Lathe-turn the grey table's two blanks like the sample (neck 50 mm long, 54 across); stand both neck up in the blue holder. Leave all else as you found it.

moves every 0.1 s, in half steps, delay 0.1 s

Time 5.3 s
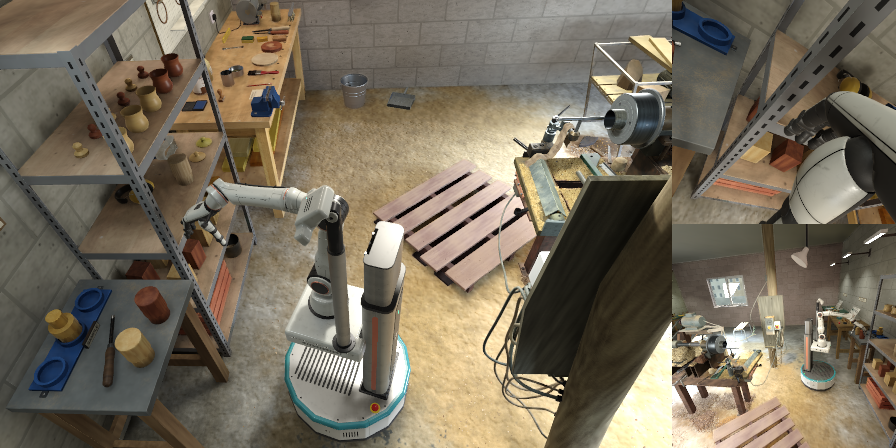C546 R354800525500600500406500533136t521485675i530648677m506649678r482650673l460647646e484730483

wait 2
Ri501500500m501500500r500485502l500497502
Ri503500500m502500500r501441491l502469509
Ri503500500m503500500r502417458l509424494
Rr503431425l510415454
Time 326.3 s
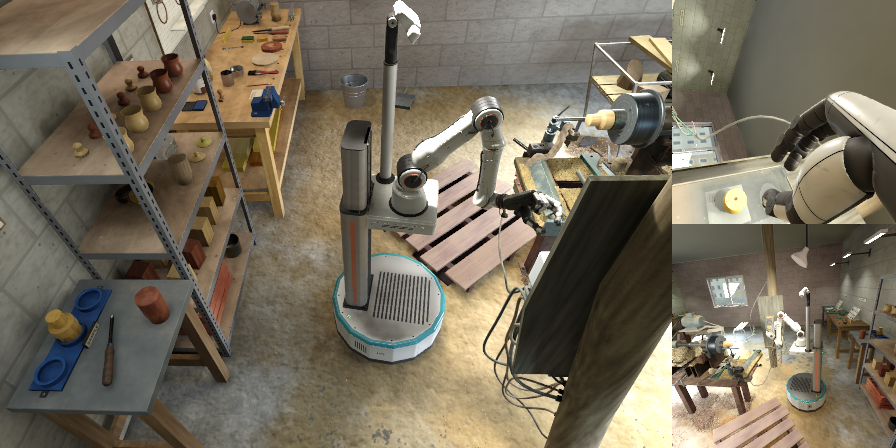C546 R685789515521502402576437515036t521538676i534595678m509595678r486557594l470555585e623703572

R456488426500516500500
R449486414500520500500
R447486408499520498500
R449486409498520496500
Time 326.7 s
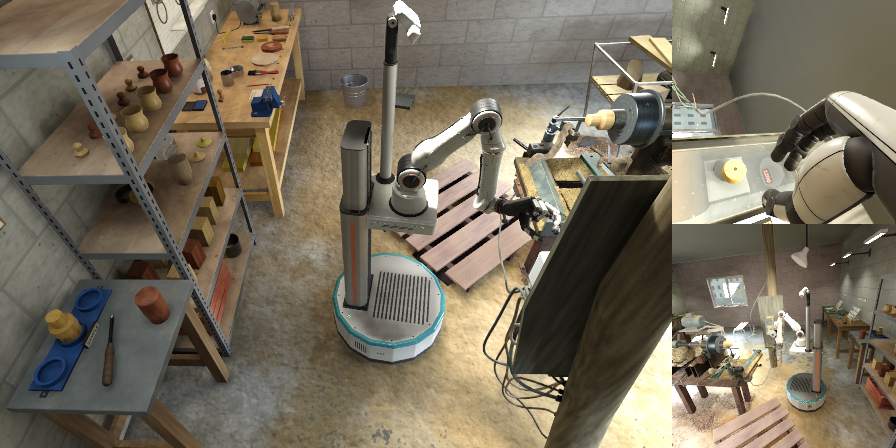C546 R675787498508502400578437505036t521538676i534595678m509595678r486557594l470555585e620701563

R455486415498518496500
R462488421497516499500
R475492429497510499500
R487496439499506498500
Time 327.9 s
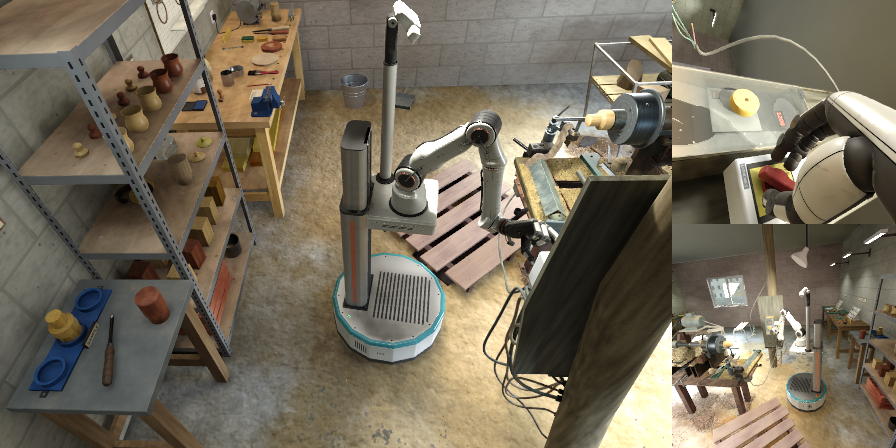C546 R664784469495500400576436496036t521538676i534595678m509595678r486557594l470555585e615702548

Rt500503500i500497500m500496500
Rt500505500i500495500m500495500
R499500503m500495500
Rt500504500i500495500m500495500
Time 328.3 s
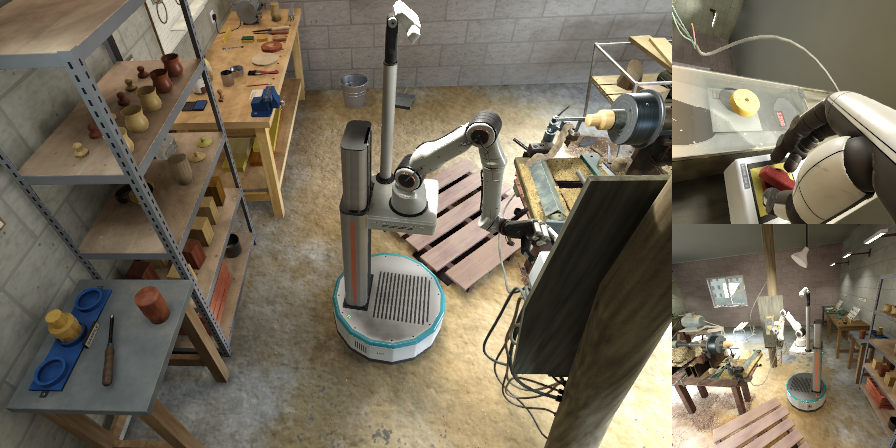C546 R664784469495500400576436496030t522540676i534592678m509591678r486557594l470555585e615702548

Rt500504500i500495500m500495500
Ri500495500m500495500
Rt500504500i500495500m500495500
Rt500504500i500495500m500495500
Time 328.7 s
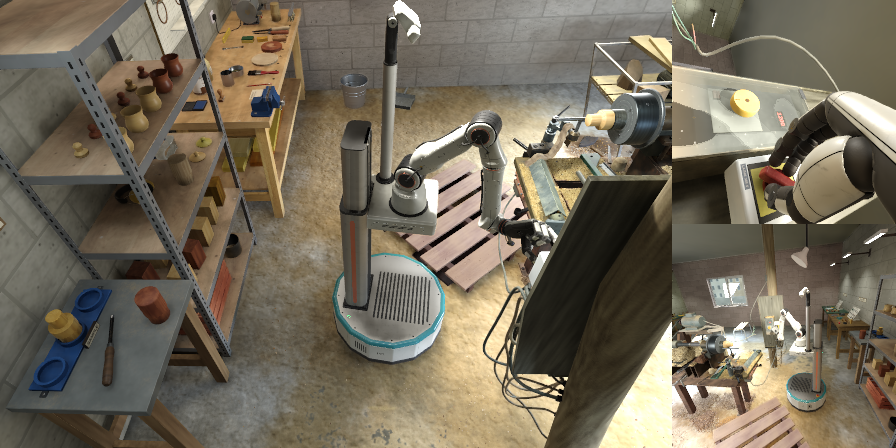C546 R664785470495500400576436496018t522546676i534585678m509585678r486557594l470555585e615702548

R498498501500500504500t500504500i500495500m500494500
R496498500502500517500t499504500i500495500m500499499
R493500499502500530500t500501500i500499500m500498499
R493502499502500535500t500511496i498494497m500494497r500500498l500500498
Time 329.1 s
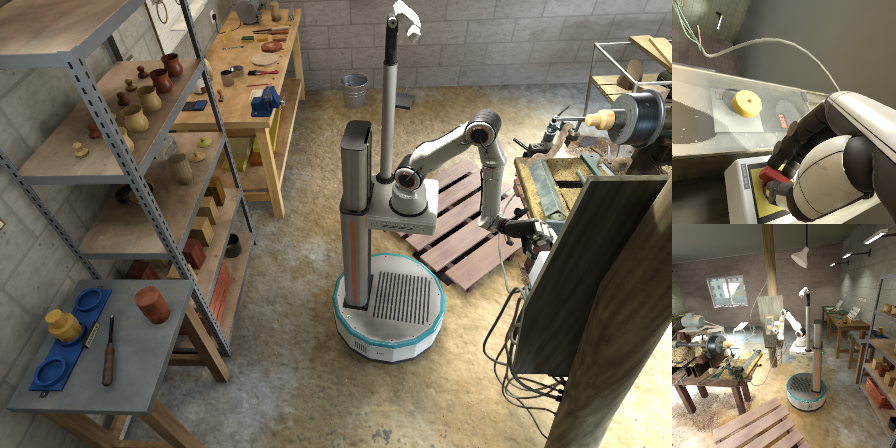C546 R664784470495500400582443496011t522549677i534582679m509581678r486557594l470555585e612699550

R491502500503500537500t501521492i497487495m499489495r500500496l501500496
R491504500506500538500t502527490i497483493m499488494r500500496l501501496
R489504501506500538500t501525491i497481493r500500496l501501496
R487504502504500538500r500500496l501501496
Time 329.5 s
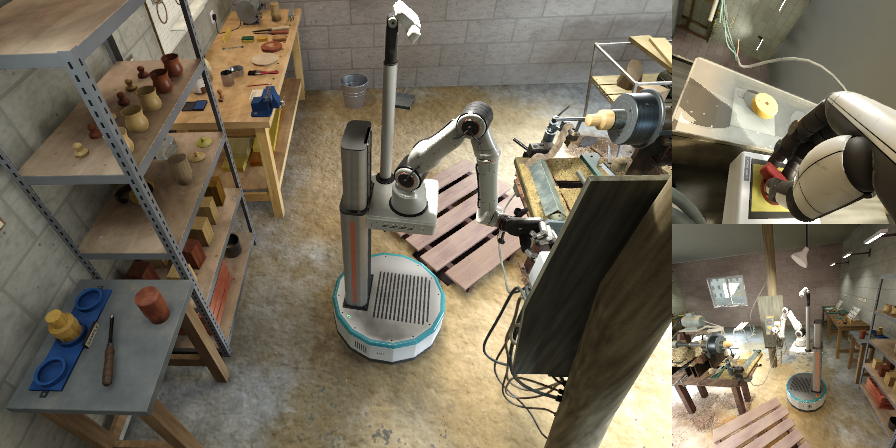C546 R664784470495499400593463495009t524551676i534585679m509578677r486557590l470556581e606694552

R487506502504500538500t498524491i497481494m499491496r500500496
R487508500507500539500m499492496r500501496l500501497
R487506500507500539500t496524491i497480493r499501496l500501497
R485504501504502538500i496478492m500492496r499501496l500501497
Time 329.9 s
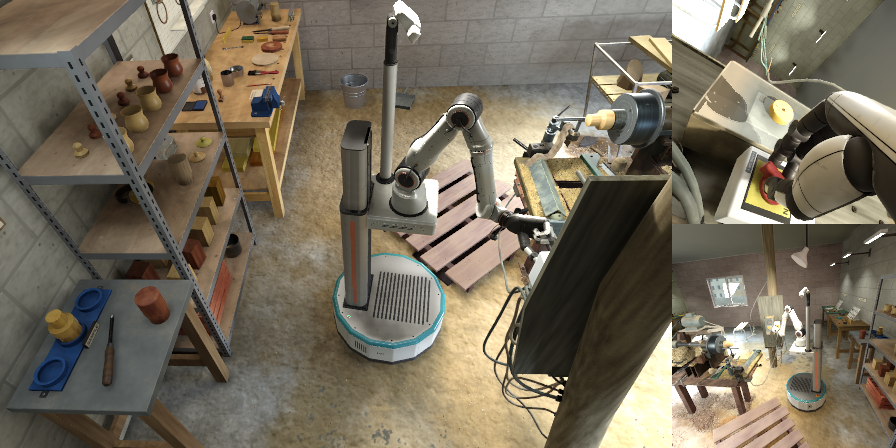C546 R664784470495499400599489495008t526552676i534586679m508577677r486557585l470557577e597689557

R487504500504502538500
R487502500506500538500t498523491r500501497l500501497
R487500500506500538500
R487500500504502538500t498523491r500502498
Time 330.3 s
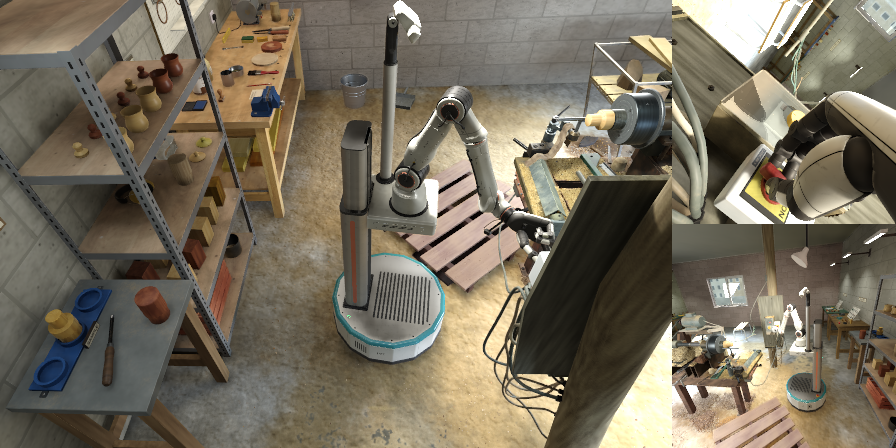C546 R662785470495499400598521495008t523552676i533585679m509579677r486558581l469559573e587684563

R487498502504502538500
R487498502506502538500
R485496501505502536500t498523491r499502499
R487496500503502537500
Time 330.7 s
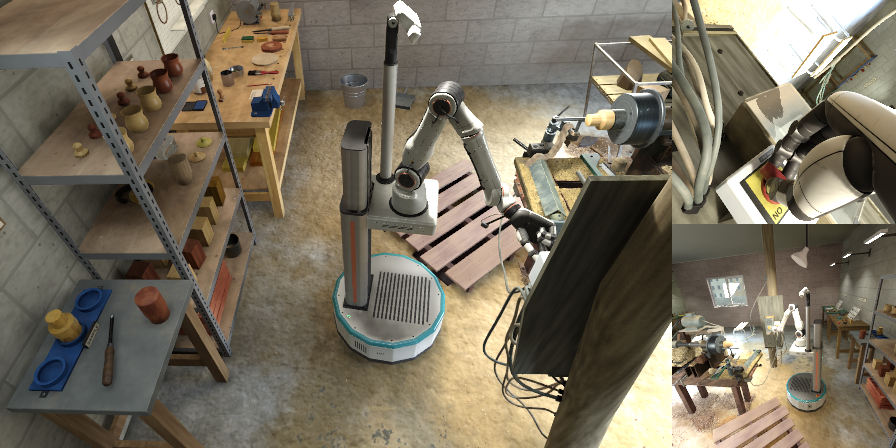C546 R661785470495499400588547495008t523552676i533585679m509579677r486560579l469559572e582682566

R487496502503502537500
R487494502503502537500
R492494502503500532500
R494496501503502519500i498483493m499487494
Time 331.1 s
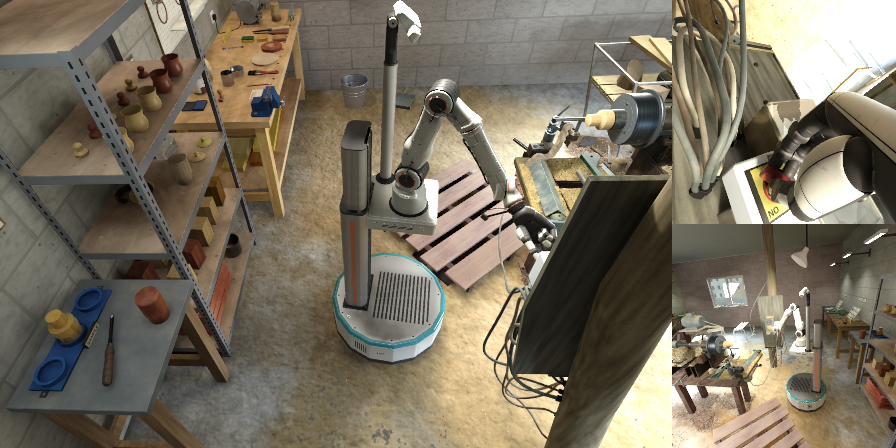C546 R660785470495500400572570496008t520552676i533582679m509581678r485561579l469559572e580682568

R494496501501502506500
hold
Ri496482493m499489496
hold
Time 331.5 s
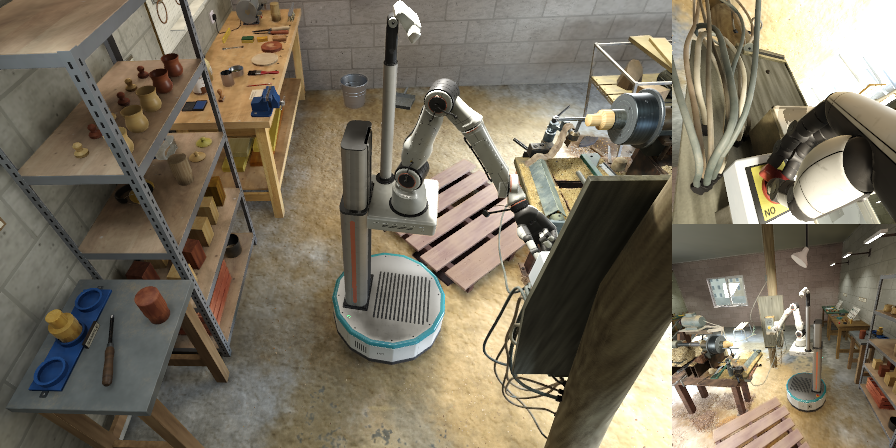C546 R660784470496500400568573497008t522552676i535583679m509580677r485561579l469559572e580682568

hold
R498498501500500500500
hold
hold
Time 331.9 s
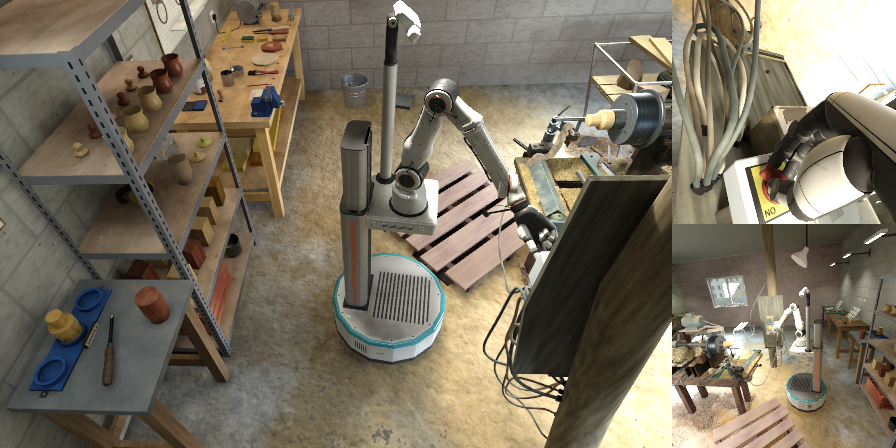C546 R660785470496500400568573497008t521552676i534582678m508580677r485561579l469559572e580682568

hold
Rt500519493i497486494m500492496
Rt500507498i499494498m500497499
Rt500499500i500501500m500501500
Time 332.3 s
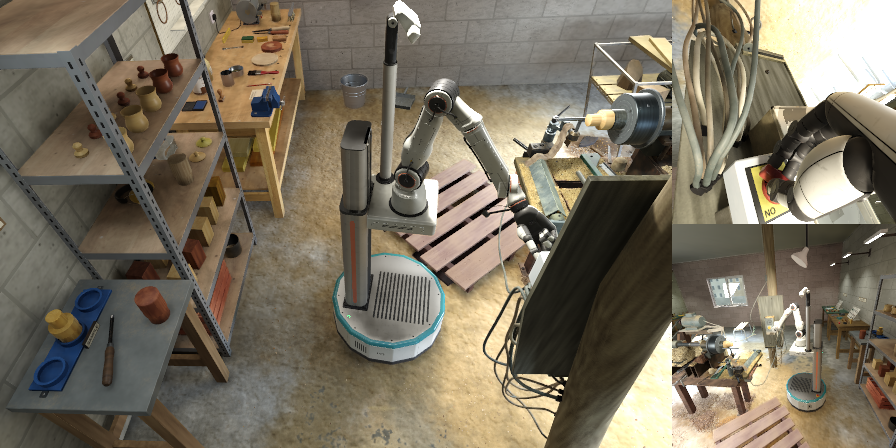C546 R660785470496500400568573497008t521551676i534582678m509580677r485561579l469559572e580682568

Rt500499500i500501500
Rt500498500i500502500m500502500
Rt500498500i500502500m500502500
Rt500495500i500505500m500506500r501499501l500499501
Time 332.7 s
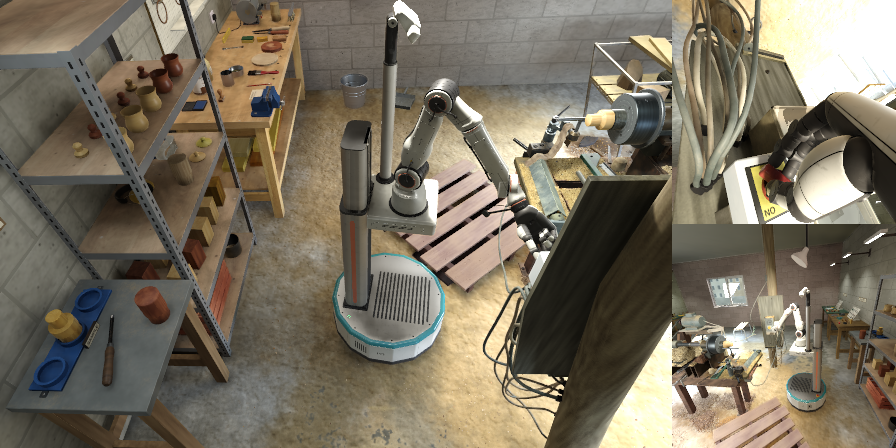C546 R660784470496500400568573497014t522549676i534585679m508583678r485561579l469559572e580682568

Rt500490500i500510499m500512500r501498506l500498505
Rt500485500i500513499m500516500r501498505
Rt500482500i500515499m500517500r500498509l501498508
Rt500482500i500516500m500517500l501500505
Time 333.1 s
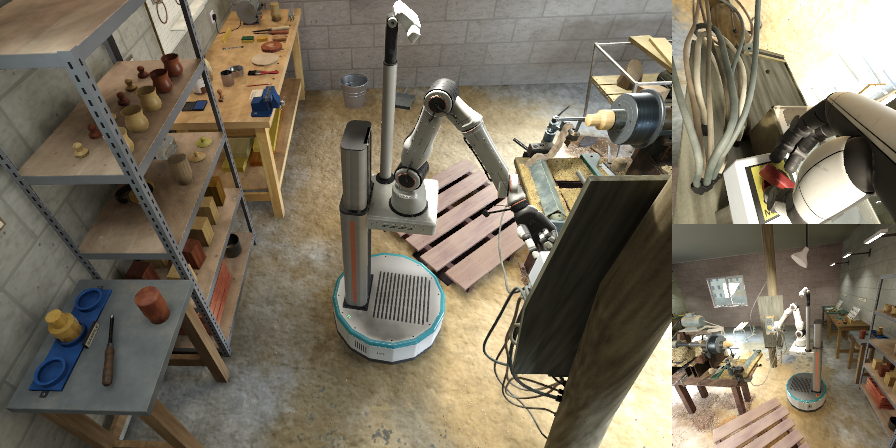C546 R660784470496500400568573497040t522536676i534597678m509597678r487559584l469557577e580682568

Rt500482500i500517500m500517500r499500505l501500504
Rt500482500i500517500m500517500r499500503l501500502
Rt500482500i500517500m500517500r500500503l501499503
Rt500482500i500517500m500517500
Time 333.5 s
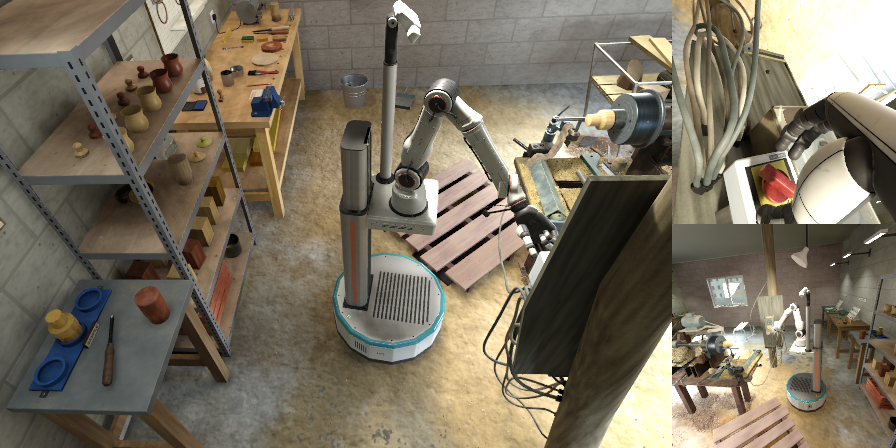C546 R660784470496500400568573497079t521516676i534617678m509617678r486558591l470556582e580682568

Ri499512500m500512500r500499502
Rl500500501
Ri500502500
hold
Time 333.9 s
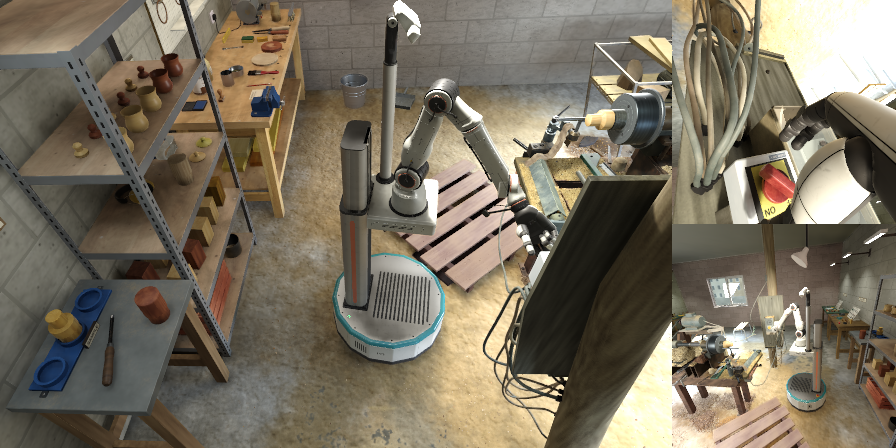C546 R660784470496500400568573497115t521498676i533634678m509634678r486557594l470556585e580682568

hold
hold
hold
hold
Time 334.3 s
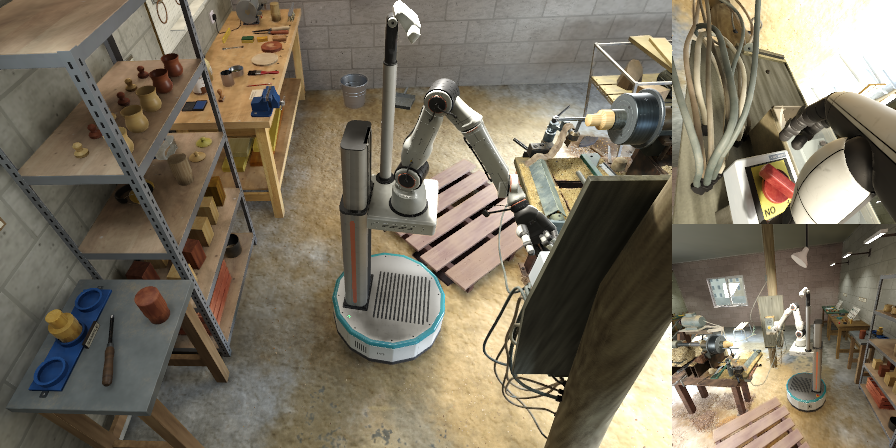C546 R660784470496500400568573497115t521498676i534634678m509634678r486557594l470556585e580682568

hold
R497498504
R497498526499502498500
R495498552499504494500
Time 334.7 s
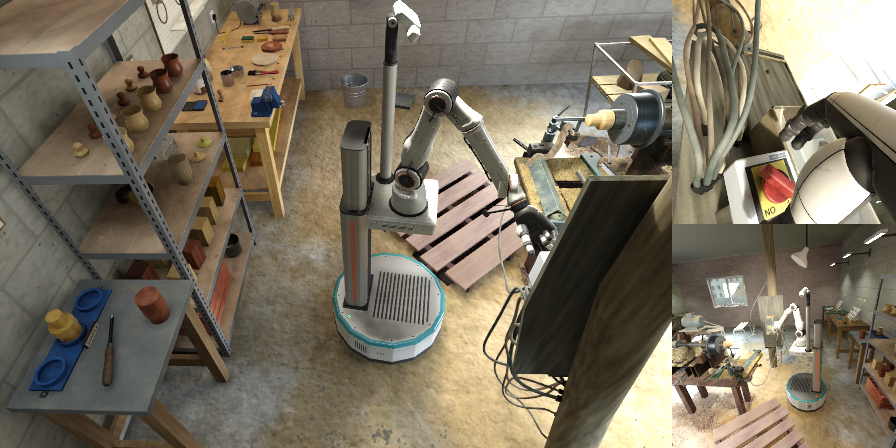C546 R660784470496500400568573497115t521498676i534634678m509634678r486557594l470556585e580682568

R500498567500504487500
R507498566499504480500
R512500546499506476500
R517502520499506471500
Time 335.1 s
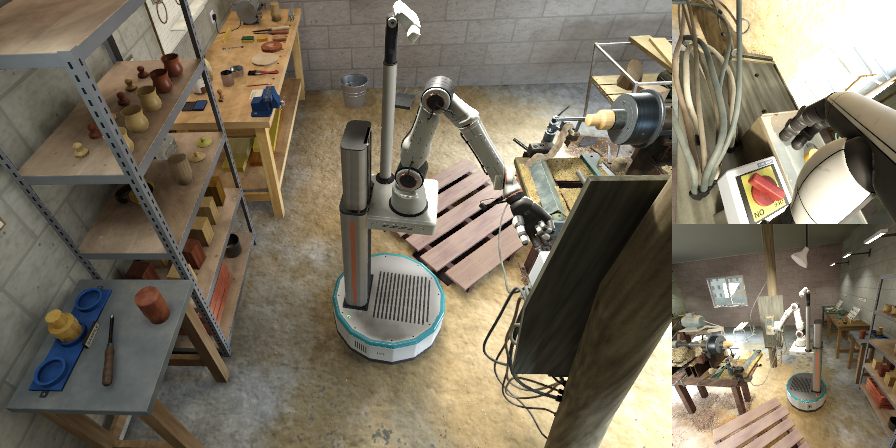C546 R660784483493500400575566495115t521498676i534634678m509634678r486557594l470556585e578681571

R522504507502506468500
R522504504501506466500
R521502503501506466500
R520502503502504465500
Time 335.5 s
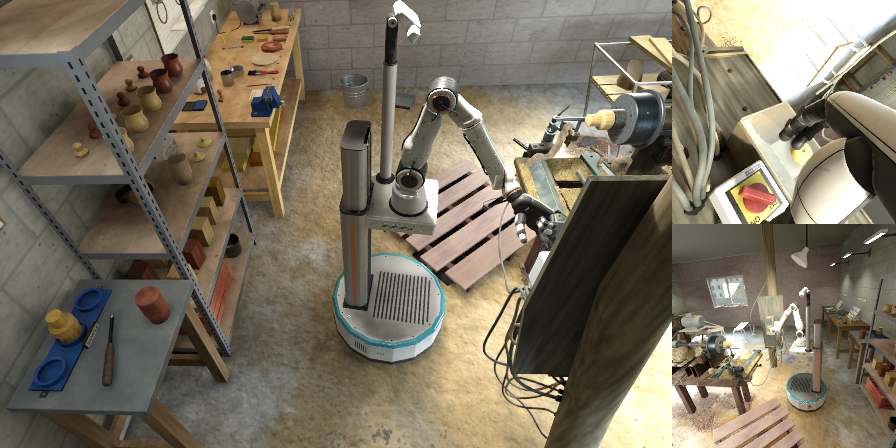C546 R665785486488503401589544490115t521498676i534634678m509634678r486557594l470556585e585683570

R520502503502502465500
R518502504502500465500
R518502504503498467500
R518502504505498466500
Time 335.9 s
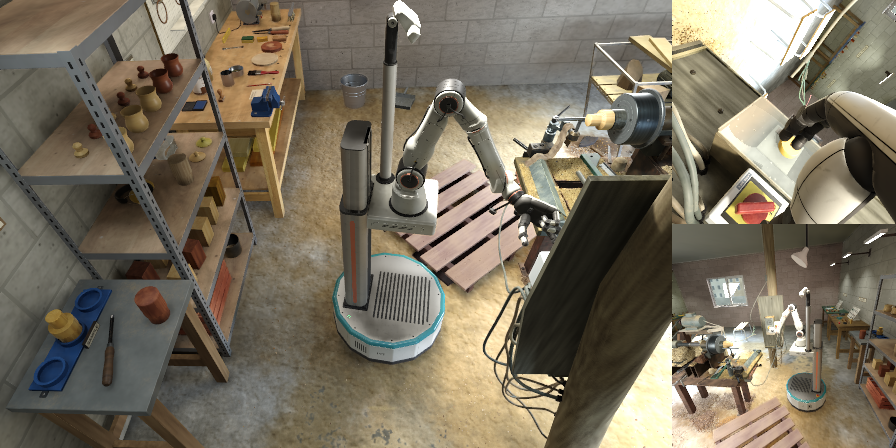C546 R669786487487509401597522490115t521498676i534634678m509634678r486557594l470556585e588684570

R517502503507498465500
R517502503507498465500
R517500503507496465500
R515502503507494465500
